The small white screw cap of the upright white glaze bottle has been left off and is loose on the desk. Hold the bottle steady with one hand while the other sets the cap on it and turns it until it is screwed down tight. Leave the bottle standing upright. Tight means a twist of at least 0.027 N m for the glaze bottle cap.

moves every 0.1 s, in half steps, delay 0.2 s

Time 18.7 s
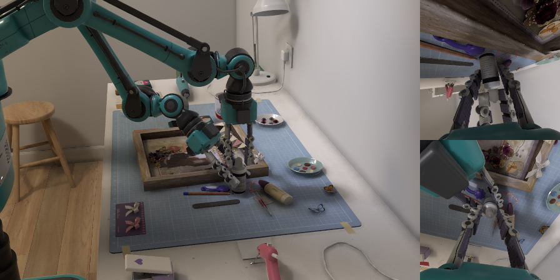C523 R513648569500600500598500522036e418543556 L513661569565562455557500582051e407550614

R497494500 L497496503
R497482500 L490488506
R497466500 L479478513
R492442499 L463462524
R485424497500500497500 L452448533
R472416492502500493500 L444438539
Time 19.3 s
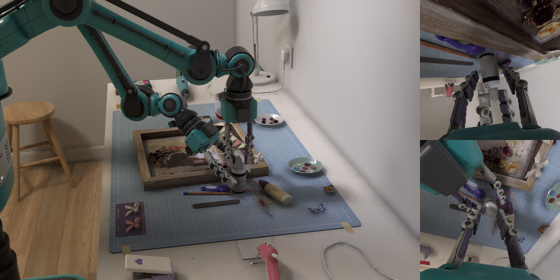C523 R513646569500600500598500522036e417541556 L512660570565562456556500583058e406549614

R460418487504500486504 L441434539500500500503
R445428481509500474500 L443434538
R434440478511500464513 L445432537500500500509
R425452474515500459500 L445430537
R421460475516500457508 L446430535500500500505
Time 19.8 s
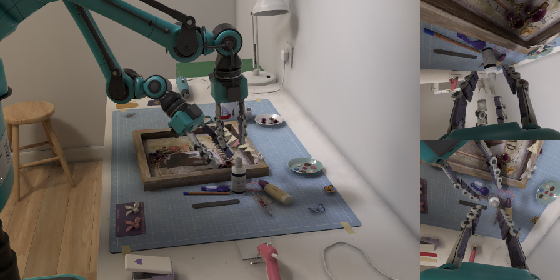C523 R508631567507600503597493522040e407526554 L501649577565562456556500583061e400535618

R427468476515500459500 L453438532
R435472479514500461503 L461446528
R450478485511500470500 L470458520499500498503
R464484489507500478500 L479468515
R479490494 L488480508
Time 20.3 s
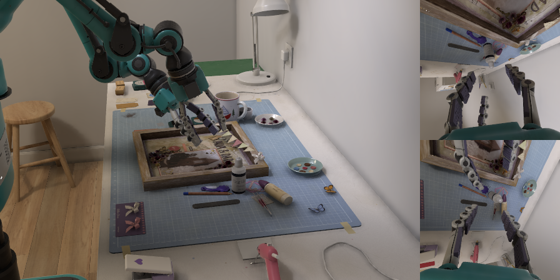C523 R493623562536592513590462519060e386506548 L491636584565562456556500583072e391521622

R490494498
hold
R498496501500500500500
hold
hold
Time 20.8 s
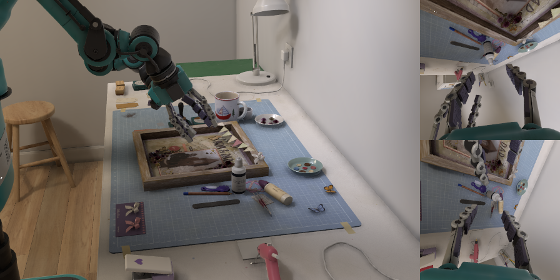C523 R489622560545588516586453518060e381503547 L488632586565561456556500583075e388518624

hold
hold
hold
hold
hold
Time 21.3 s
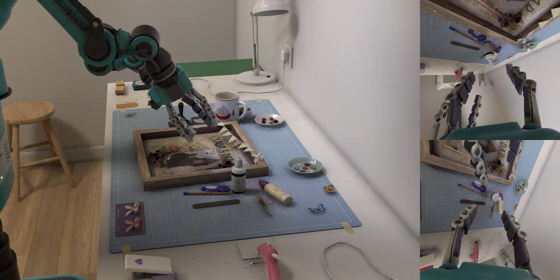C523 R489622560545588516586452518060e381503547 L488632586565561456556500583075e388518624

hold
hold
hold
hold
hold
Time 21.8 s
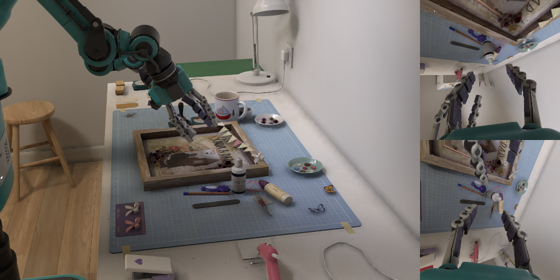C523 R489622560545588516586453518060e381503547 L488632586565561456556500583075e388518624

done
